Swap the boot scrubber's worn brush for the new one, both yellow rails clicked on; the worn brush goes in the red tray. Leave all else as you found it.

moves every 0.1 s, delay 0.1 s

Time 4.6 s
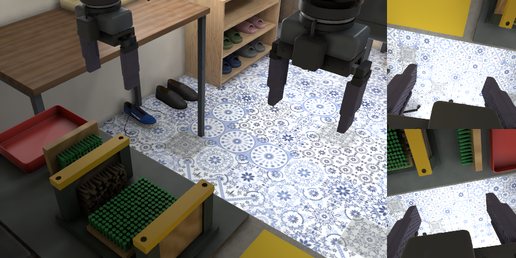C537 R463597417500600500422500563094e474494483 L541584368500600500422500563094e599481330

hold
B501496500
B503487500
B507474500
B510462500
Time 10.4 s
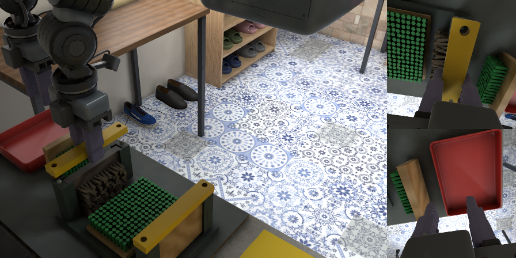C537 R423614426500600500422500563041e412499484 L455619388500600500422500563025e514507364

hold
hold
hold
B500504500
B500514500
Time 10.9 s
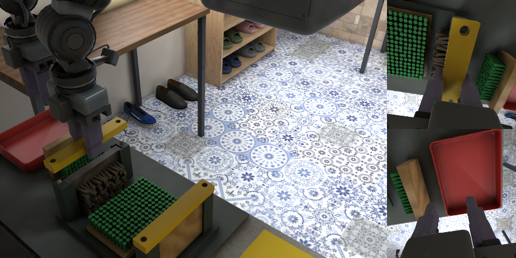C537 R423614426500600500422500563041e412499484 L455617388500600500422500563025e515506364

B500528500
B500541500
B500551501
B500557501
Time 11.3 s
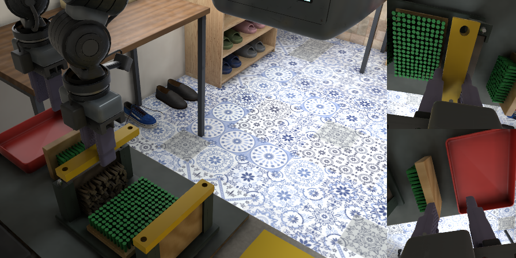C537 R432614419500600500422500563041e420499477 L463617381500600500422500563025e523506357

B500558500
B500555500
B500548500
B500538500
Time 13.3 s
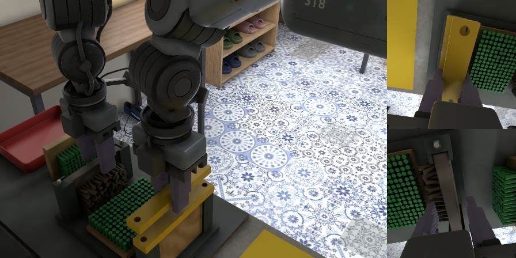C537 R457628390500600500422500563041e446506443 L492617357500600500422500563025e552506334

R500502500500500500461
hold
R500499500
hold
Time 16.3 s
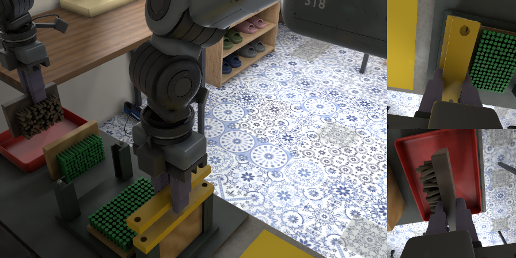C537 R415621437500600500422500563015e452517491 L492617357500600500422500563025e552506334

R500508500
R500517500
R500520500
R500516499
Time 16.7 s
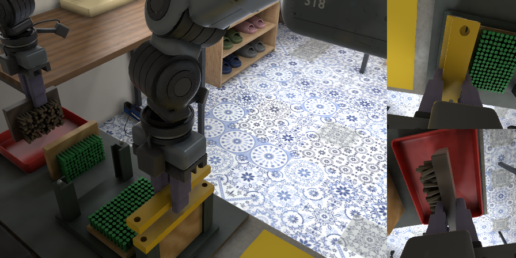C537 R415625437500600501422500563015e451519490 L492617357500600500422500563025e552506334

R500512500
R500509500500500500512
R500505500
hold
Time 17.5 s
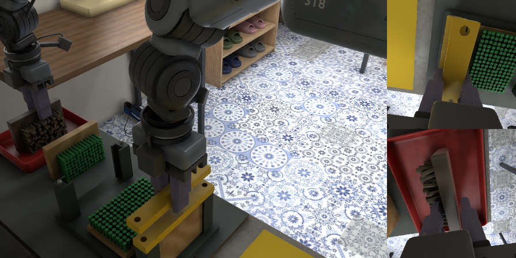C537 R415631437500600501422500563027e450522489 L492617357500600500422500563025e552506334

hold
R500488500500500500515
R502475499e506490507
R511469494e507486506
R522471488500501500500e507486506
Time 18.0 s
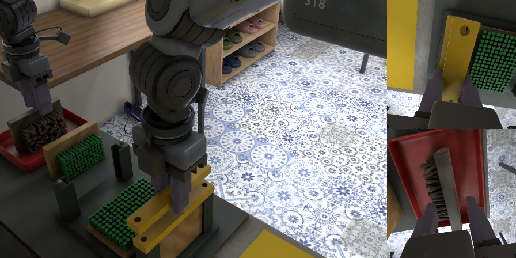C537 R416626437500600500422500563042e451520490 L492617357500600500422500563025e552506334

R533482483e504492503
R541494479e500497498
R543500478e497498493
R541501479500501500500e495496489
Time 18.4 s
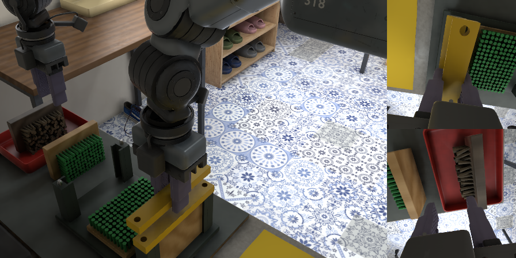C537 R429617430500600500423500564042e453516491 L492617357500600500422500563025e552506334

R532500483
R522500488
R511500494
hold
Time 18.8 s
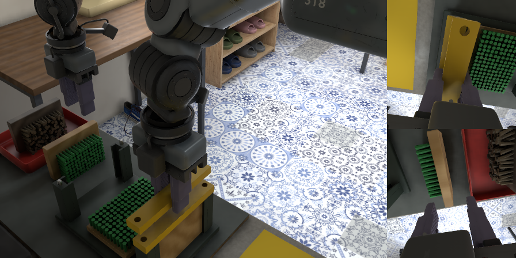C537 R444618422499600501423499564042e451514486 L492617357500600500422500563025e552506334

R500500499
hold
hold
hold
hold
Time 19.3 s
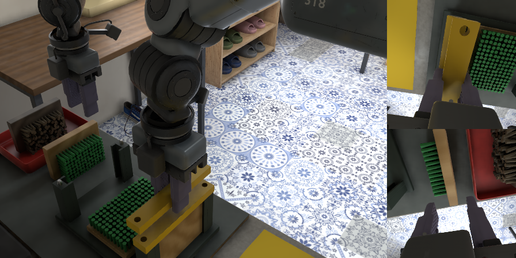C537 R445618422500600500423500564042e451513486 L492617357500600500422500563025e552506334

hold
R499500501
hold
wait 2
R493510492
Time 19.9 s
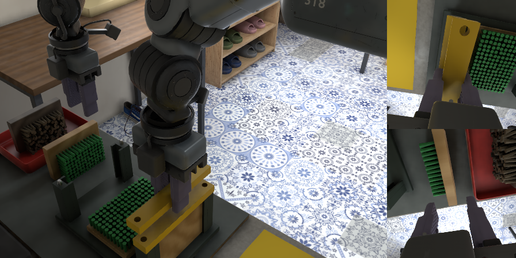C537 R444618422500600500423500564042e451514486 L492617357500600500422500563025e552506334

R488520485
R490526487
R493527491499501500460
R497521496499501500460
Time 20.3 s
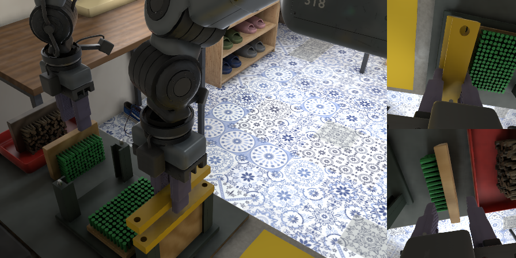C537 R441625417500600501423500564042e447513477 L492617357500600500422500563025e552506334

R499513499500500500460
R500506500
R500502500
R500500501500500500468
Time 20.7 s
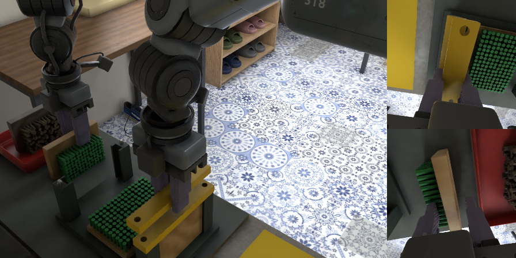C537 R440632416500600500424500565032e445515473 L492617357500600500422500563025e552506334

hold
hold
hold
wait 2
R500486499
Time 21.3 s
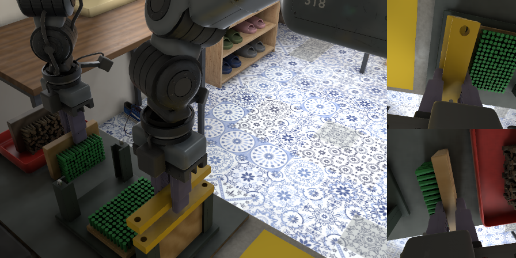C537 R440632416500600500424500565015e445515473 L492617357500600500422500563025e552506334

R500470499
R499457500
R501451499
R505452492
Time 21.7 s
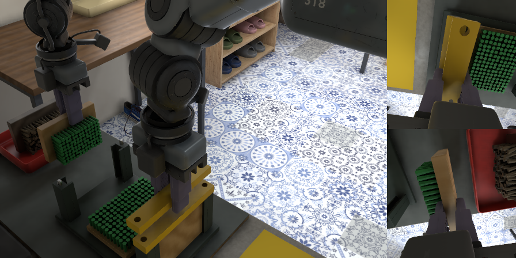C537 R440617416500600500424500565015e448511478 L492617357500600500422500563025e552506334

R511458484
R520474472500499500500
R527491462
R530499457
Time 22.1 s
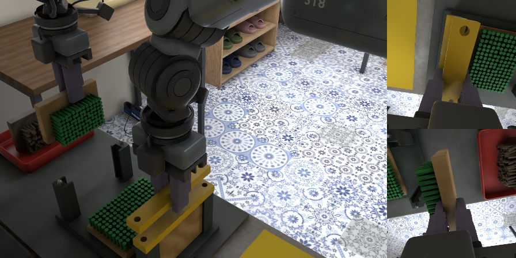C537 R447603407499600500423499564015e451502476 L492617358500600500422500563025e552506334

R528501459499499500500
R519506471496499502500
R510511483494499503500
R504508493496500502500
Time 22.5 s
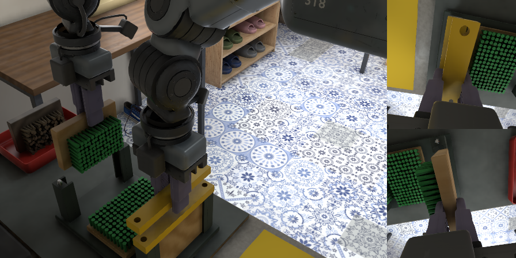C537 R457605392497600497423500563015e451496457 L492617357500600500422500563025e552506334

R500502498498500501500
hold
hold
R500503500
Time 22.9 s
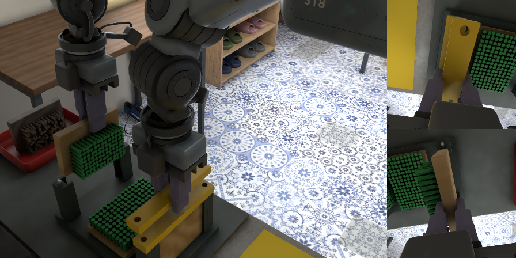C537 R457606391496600495422500563015e450497457 L492617357500600500422500563025e552506334

R500507500
R500508501
R501506502
R501506501501500499500
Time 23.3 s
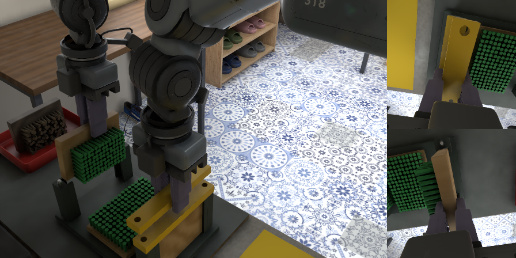C537 R458609391496600494422500563015e449498456 L492617357500600500422500563025e552506334

R500509500503500498500
R499515499504500497500
R499520498504500497500
R499524499
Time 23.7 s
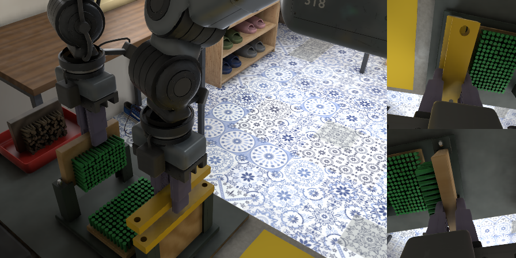C537 R457614391499600498423500563015e448500452 L492617357500600500422500563025e552506334

R499526500501500499500
R500523500
R500519500
R500515500
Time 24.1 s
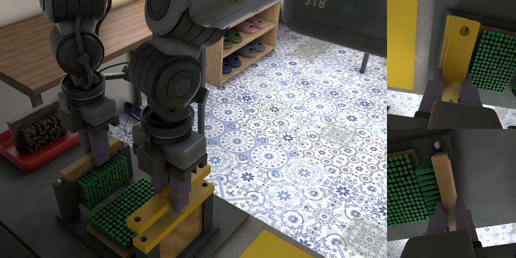C537 R457625390500600500423500563015e446505445 L492617357500600500422500563025e552506334

R500511500500500500512
R500506500
hold
hold
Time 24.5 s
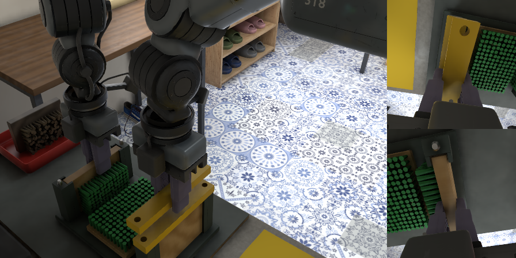C537 R457629390500600500423500563019e445508443 L492617357500600500422500563025e552506334

hold
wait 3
R500487500500500500515
R500473501500500500540
R502461503500500500540
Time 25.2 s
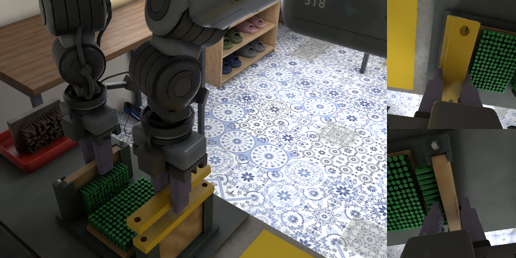C537 R457627391500600500422500563027e446507444 L493617357500600500422500563025e552506334

R505457506500500500540
R505463507500500500540
R505475506501500500538
R503487503
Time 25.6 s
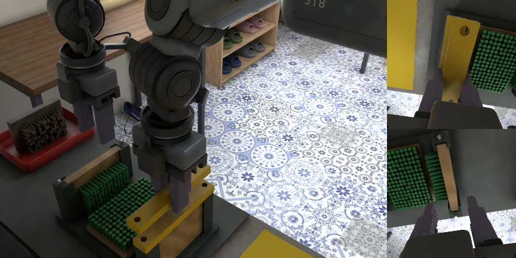C537 R459610393500600499422500563051e449498454 L492617357500600500422500563025e552506334

hold
hold
hold
hold
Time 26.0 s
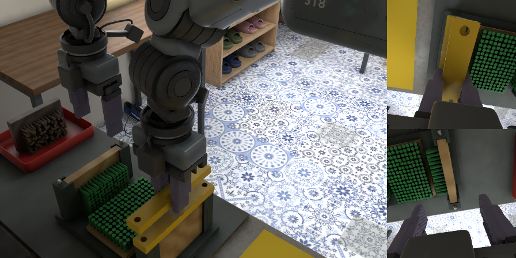C537 R459607393500600500422500563075e450496455 L492617357500600500422500563025e552506334

hold
B500496500
B500486500
B500472500
B500459500
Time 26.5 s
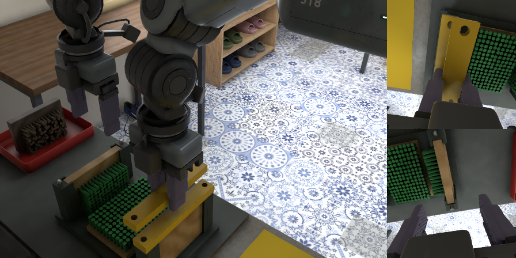C537 R457607395500600500422500563075e448496457 L490617359500600500422500562025e550506335

B499449500
B499443500
B500442500
B500445500
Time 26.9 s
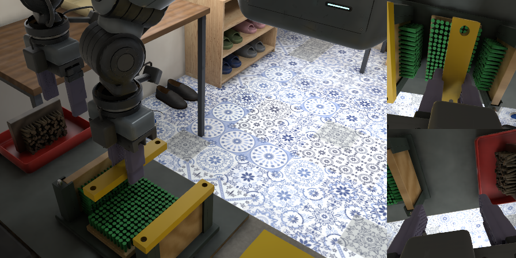C537 R438607411500600500422500563075e432496470 L472617375500600500422500563025e534506349

B500451500
B500460500
R501500499 B500473500
B500487500
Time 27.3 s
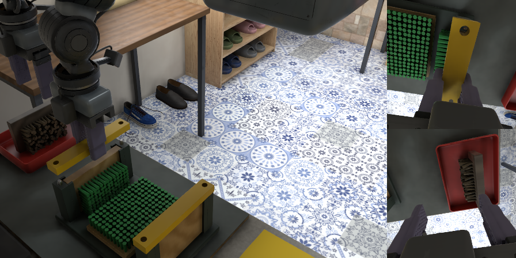C537 R422606424500600500422500563075e415496484 L455617388500600500422500563025e517506363

hold
hold
hold
hold
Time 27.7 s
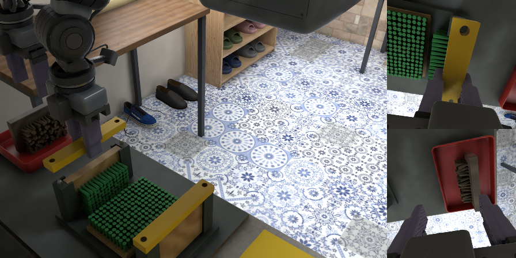C537 R421607424500600500422500563075e412496486 L454617388500600500422500562025e514506365

hold
hold
L502505499
L503510498
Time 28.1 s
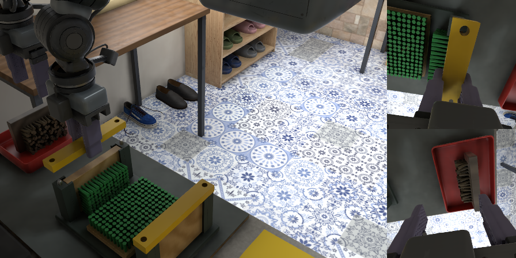C537 R421606424500600500422500563075e412496486 L454617388500600500422500563025e514506365

L503512498
L502513499
L500511500
L500508500
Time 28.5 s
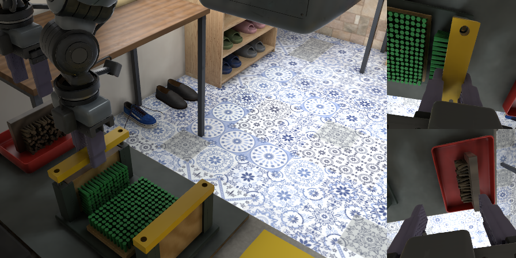C537 R421606424500600500422500563075e412496486 L455623388500600500422500563025e513509364

L500507499
L500506500
L500503500
hold
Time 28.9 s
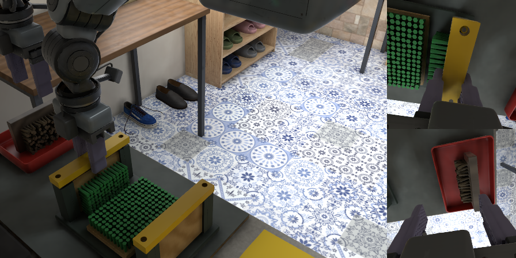C537 R421606424500600500422500563075e412496486 L455626388500600500422500563025e512511364

L500500499
hold
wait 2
L500504499
L500509499
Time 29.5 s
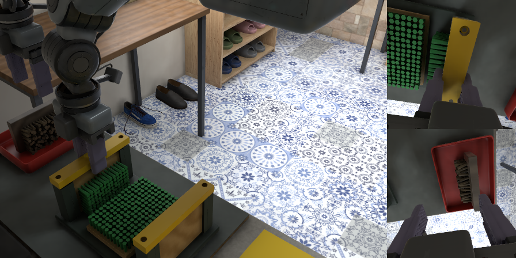C537 R421606425500600500422500563075e412496486 L455626388500600501422499563025e512511364

L500511499
L501514499
L501510499
L501504499
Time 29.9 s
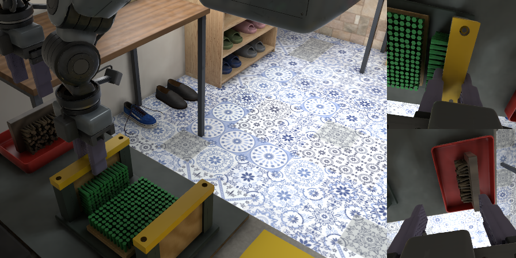C537 R421607424500600500422500563075e412496486 L455627388500600501422500563025e512512364

L501501499
L500497499
hold
hold
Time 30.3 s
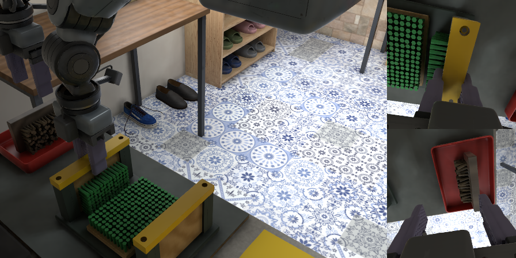C537 R421607425500600500422500563075e412496486 L455627388500600501422500563025e512512364

hold
L500500499
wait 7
L500500500500500500512
hold
hold
hold
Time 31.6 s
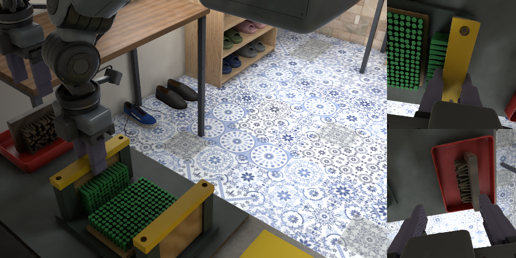C537 R421606424500600500422500563075e412496486 L455627388500600501422500562025e512512364

L500500500
hold
L500497500500500500515
L500486500
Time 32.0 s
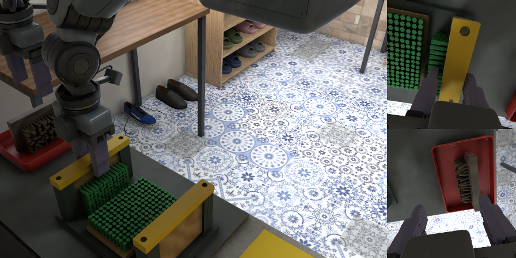C537 R421606424500600500422500563075e412496486 L455626388500600500422500562044e512512364

L502475499500501500524
L508466500
L516462503500500500500
L523464504
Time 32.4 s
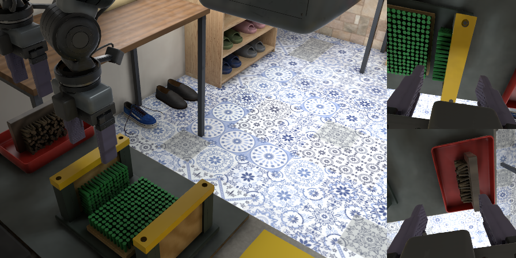C537 R421606424500600500422500563075e412496486 L458614388500600500422499563075e516504363

L525469504
L521477503
L515485503
L507493502
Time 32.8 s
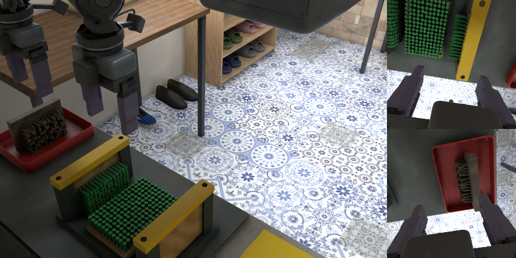C537 R421607424500600500422500563075e412496486 L467602390499600500422499563075e525494360

hold
hold
hold
hold
